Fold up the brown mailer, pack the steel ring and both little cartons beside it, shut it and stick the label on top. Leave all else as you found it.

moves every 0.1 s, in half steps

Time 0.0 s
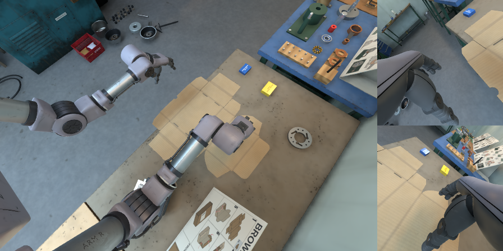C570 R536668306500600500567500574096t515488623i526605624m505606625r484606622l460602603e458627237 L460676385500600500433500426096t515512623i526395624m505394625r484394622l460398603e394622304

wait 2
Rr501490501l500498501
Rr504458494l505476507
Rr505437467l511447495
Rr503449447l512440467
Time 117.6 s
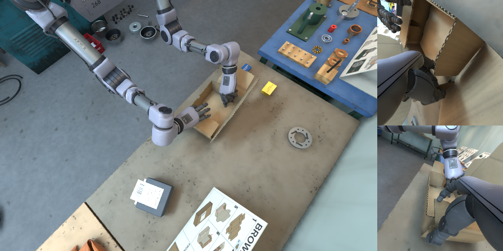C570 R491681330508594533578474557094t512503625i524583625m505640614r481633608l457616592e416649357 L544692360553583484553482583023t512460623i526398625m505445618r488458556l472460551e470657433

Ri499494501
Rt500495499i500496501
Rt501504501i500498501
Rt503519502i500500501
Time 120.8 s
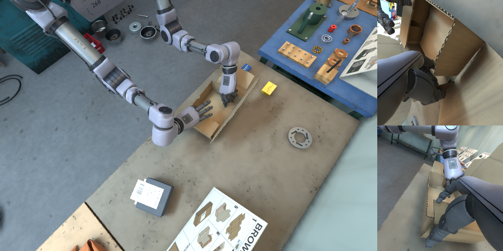C570 R491681330508594533578474557096t512496625i524582626m505653602r480644597l456623585e416648357 L544692360553583484553482583023t512460623i526397625m505445618r488458556l472460551e470657433

R495504507501514494500i501507498
R493502511503524490500i501506498 L495516507502498502500
R490504513502528488500i500502499 L495518507
R492504513502528488500t500499500i500497501 L495518507503500504500
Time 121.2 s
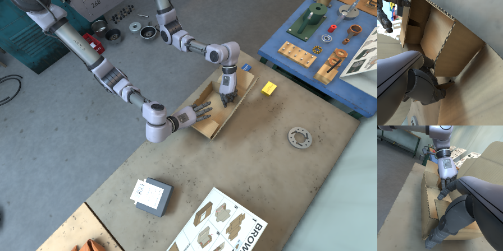C570 R490681331516593532583469546096t511495625i524590624m505653602r480644597l456622585e410654362 L544692360553583484553483583024t512460623i526397625m505445618r488458556l472460551e470657433

R492504515503530490500t500498500i499495502 L495518507503500504500
R494504517503530492500i499492502
R494506517503530494500i500496501 L495518509502500502500
R494504513503528494500i500499500 L495518509502500502500
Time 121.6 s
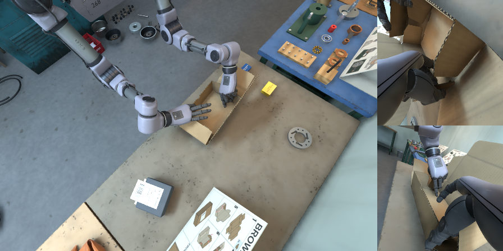C570 R490682334531591528589462523096t511494624i524583626m505653602r480644597l456622585e402660373 L544692360552584483553484583024t513460623i526396625m505445618r488458556l472460551e470657434

R495502509501516496500
R497502504
Ri500501500
hold
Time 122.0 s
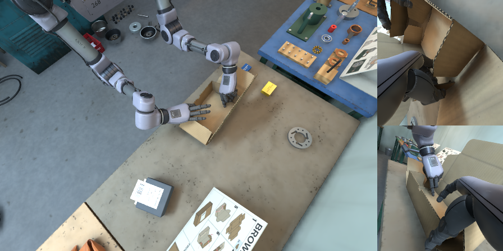C570 R490682335535590526590460517096t511493624i524584626m505653602r480644597l456622585e400661376 L544692360552584482553485583024t512460623i526396625m505445618r488458556l472460551e470657434

hold
R499500504
R505498509502496500500 L495518507502500500500
R512496517504492501500 L495518507499500496500
R517494518504490501500 L495518509497500494500
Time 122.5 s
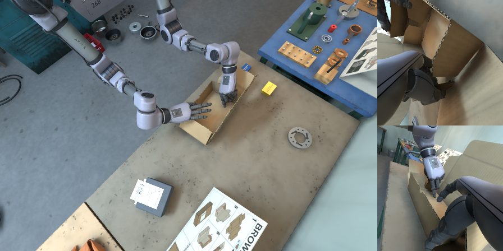C570 R491681337534590529590460519096t511494624i524584626m505653602r480644597l456622585e402661376 L543692360553583481553485583024t512460623i526396625m505445618r488457556l472460551e469658435

R517494518502490502500 L495518507499502494500i500501500
R516496516502486502500 L497518506499502494500i500500499
R518496512502486500500 L497518506499500496500i500497499m500510493
R515496504500490500500 L497518508499500494500i501493497
